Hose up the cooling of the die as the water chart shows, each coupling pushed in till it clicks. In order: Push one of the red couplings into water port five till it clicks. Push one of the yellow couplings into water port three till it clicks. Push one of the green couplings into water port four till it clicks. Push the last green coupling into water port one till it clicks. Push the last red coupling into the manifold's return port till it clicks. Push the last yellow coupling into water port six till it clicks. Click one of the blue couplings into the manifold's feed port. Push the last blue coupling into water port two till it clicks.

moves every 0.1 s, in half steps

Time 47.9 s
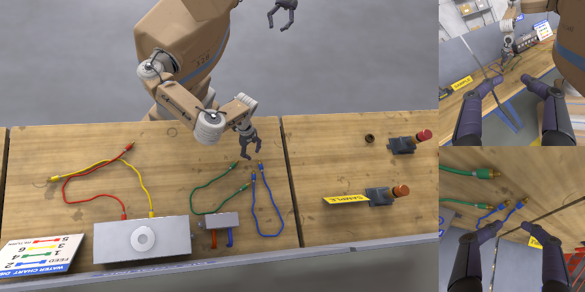C570 R586824353538584461572500570032t500476646i500524647e528738348 L604766476466524409411524540030t500524646i500477647e596787568

hold
R493502483502486503500
R490510467503468510500
R488516452505450513500
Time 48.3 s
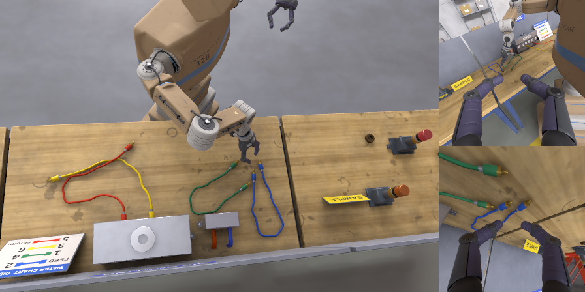C570 R585826348539587469560502580032t500476646i500524647e522739343 L604766476466524409411524540030t500524646i500477647e596787568

R484518442505434513500
R484520437506426510500
R486522436507424508500e434516467
R487522438504424502500e456516480
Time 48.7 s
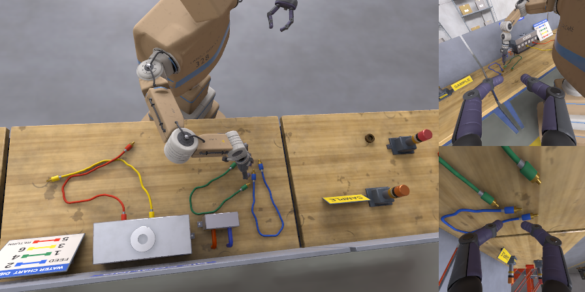C570 R583831335542591495509501600032t500476646i500524647e506742333 L603766476466524409411524540030t500524646i500477647e596787568

R487522438503422498500
R486526441503426494500
R486530441504430491500
R487532450503444489500
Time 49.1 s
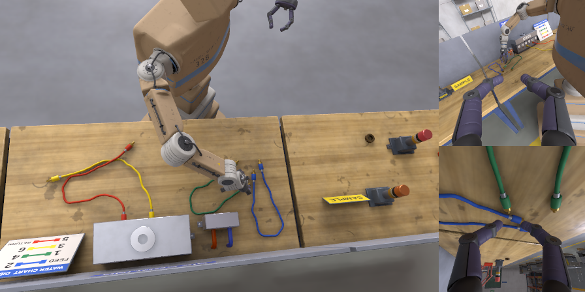C570 R581838323542588521457499590032t500476646i500524647e504748331 L603766476466524409411524540030t500524646i500477647e596787568

R489532458501460490500e532554511
R492524475501478495500
R495516491
R496506498499500498500
